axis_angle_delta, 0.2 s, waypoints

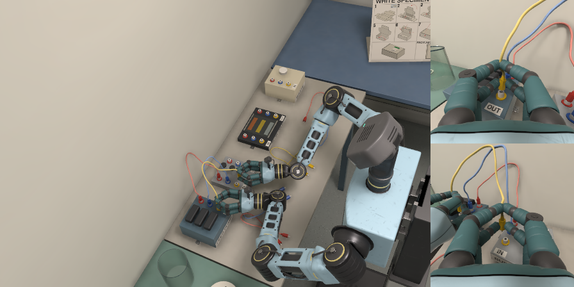R 562 -79 122, 91 42 -2, 42 -91 0, 0, tips 19 -3 130, 19 7 132, -19 10 130, -19 -11 130. L 586 66 122, 92 40 5, 40 -92 0, 0, tips 19 1 130, 19 -9 131, -19 -10 130, -19 11 130. Base. Camera -11 815 1615, 38 -51 -77, -88 -45 -13

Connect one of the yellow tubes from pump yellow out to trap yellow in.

right position: 0.0 0.0 0.0; thumb: -0.1 3.0 -2.3; index: 0.0 -4.4 -4.1; middle: 0.0 -4.3 -3.6; ring: 0.0 4.2 -3.5
left position: -0.1 0.0 -0.3; rotation: -0.23 0.97 -0.07 0.7; thumb: 0.0 -3.1 -2.5; index: 0.0 4.4 -3.9; middle: 0.0 4.1 -3.5; ring: 0.0 -4.3 -3.6
